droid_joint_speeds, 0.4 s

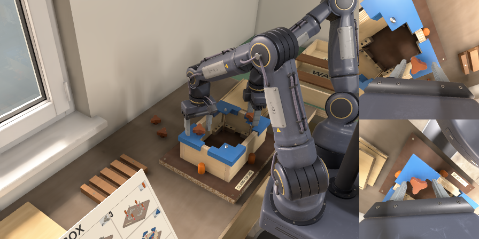R joints 6 25 41 121 -39 59 -162, 339 -91 142, 0 0 -100, -66 75 0, 68. L joints -43 38 -33 98 0 55 162, 459 94 139, 0 0 -100, 54 84 0, 68. Torso joints 463. Base. Camera -67 907 908, 48 -64 -60, -80 -60 1

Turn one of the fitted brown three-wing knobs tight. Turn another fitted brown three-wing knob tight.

[0.00, 0.01, 0.01, -0.01, 0.00, 0.02, -0.08, 0.75, -0.02, 0.00, -0.03, 0.00, 0.02, 0.00, 0.06, 0.77, 0.000, 0.000, 0.000, 0.000]
